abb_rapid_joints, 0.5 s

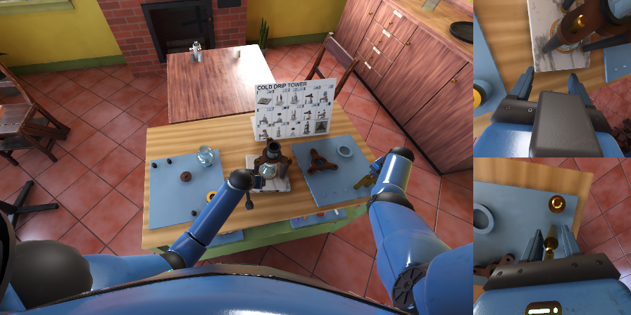R joints 37 39 39 -5 -64 -159, 559 -602 91, 15 -21 -97, -83 -56 0, 38. L joints -33 4 96 -1 -69 27, 491 -53 130, 42 -27 -87, -16 -96 22, 69. Torso joints 784. Base. Head 3 57. Camera 100 3 917, 54 3 -84, 5 -100 0
T_ROB_R: MoveAbsJ [37.2,39.2,38.6,-5.1,-63.7,-159.4], vmax, fine, tool0;
T_ROB_R: g_MoveTo 38.1;
T_ROB_L: MoveAbsJ [-33.4,3.6,95.8,-0.6,-69.5,27.2], vmax, fine, tool0;
T_ROB_L: g_MoveTo 69.5;
Set_torso [784.3];
Set_base [0.0,0.0,0.0];
Set_head [2.9,57.0];

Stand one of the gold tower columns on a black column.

T_ROB_R: MoveAbsJ [37.2,38.5,41.1,-5.0,-65.5,-159.6], vmax, fine, tool0;
T_ROB_R: g_MoveTo 0.1;
Set_head [2.8,57.0];
